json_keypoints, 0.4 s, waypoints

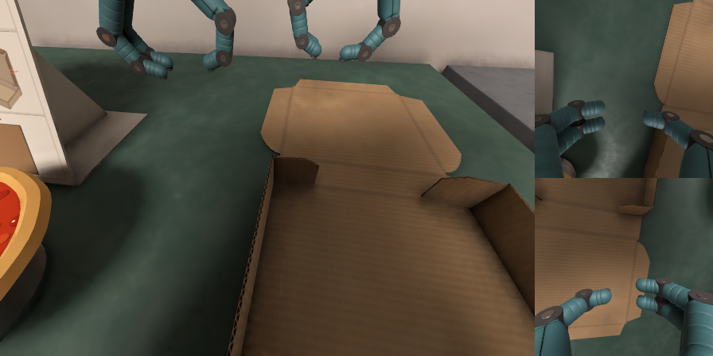R 479 -81 126, 0 18 -98, 1 98 18, 29, tips 0 -24 129, 12 22 131, -12 22 130. L 450 103 119, 10 -8 -99, -3 -100 8, 45, tips 0 31 130, 12 -30 130, -12 -31 130. Base. Head 0 50. Camera 189 1 216, 64 0 -77, 0 -100 0
{"right": {"points": [479.1, -102.1, 244.3, 478.7, -105.1, 121.8, 479.3, -57.0, 130.4], "thumb": [0.0, -23.5, 129.0], "index": [11.5, 22.4, 130.7], "middle": [-11.5, 22.5, 130.1]}, "left": {"points": [437.8, 112.8, 237.9, 448.9, 70.5, 121.6, 450.7, 134.9, 116.3], "thumb": [0.0, 31.2, 129.6], "index": [11.5, -30.4, 130.5], "middle": [-11.5, -30.6, 130.5]}, "base": [0.0, 0.0, 0.000], "head": [0.000, 0.871]}

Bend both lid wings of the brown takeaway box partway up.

{"right": {"points": [474.7, -104.0, 246.0, 475.0, -106.7, 123.5, 475.6, -58.5, 132.3], "thumb": [0.0, -23.0, 128.7], "index": [11.5, 22.1, 131.1], "middle": [-11.5, 22.7, 130.2]}, "left": {"points": [433.5, 111.0, 240.1, 445.2, 69.0, 123.7, 447.0, 133.4, 118.6], "thumb": [0.0, 31.8, 130.1], "index": [11.5, -30.5, 130.4], "middle": [-11.5, -30.5, 130.7]}, "base": [-1.7, -0.4, -0.001]}
